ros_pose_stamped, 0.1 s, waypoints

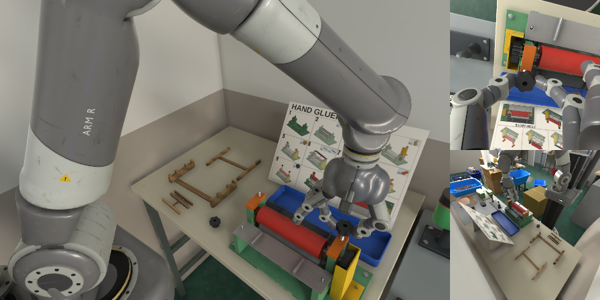R 451 -311 1044, 0 0 -100, -3 100 0, 27, tips 0 -26 175, 30 96 176, 0 24 177, -30 95 176. Base. Camera 16 -368 1518, 64 54 -55, 59 -80 -10
pose: {position: {x: 0.4513, y: -0.3115, z: 1.0440}, orientation: {x: 0.013, y: -1.000, z: 0.001, w: 0.000}}
gripper: {position: 0.0269}
thumb: {thumb_x: 0.0000, thumb_y: -0.0262, thumb_z: 0.1750}
index: {index_x: 0.0303, index_y: 0.0959, index_z: 0.1760}
middle: {middle_x: 0.0000, middle_y: 0.0240, middle_z: 0.1774}
ring: {ring_x: -0.0303, ring_y: 0.0947, ring_z: 0.1763}
base: {forward: 0.0000, left: 0.0000, turn_left: 0.000}

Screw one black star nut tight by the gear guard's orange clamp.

pose: {position: {x: 0.4514, y: -0.3109, z: 1.0416}, orientation: {x: 0.013, y: -1.000, z: 0.001, w: 0.000}}
gripper: {position: 0.0124}
thumb: {thumb_x: 0.0000, thumb_y: -0.0011, thumb_z: 0.1650}
index: {index_x: 0.0303, index_y: 0.0956, index_z: 0.1761}
middle: {middle_x: 0.0000, middle_y: -0.0147, middle_z: 0.1585}
ring: {ring_x: -0.0303, ring_y: 0.0949, ring_z: 0.1760}
base: {forward: 0.0000, left: 0.0000, turn_left: -0.001}
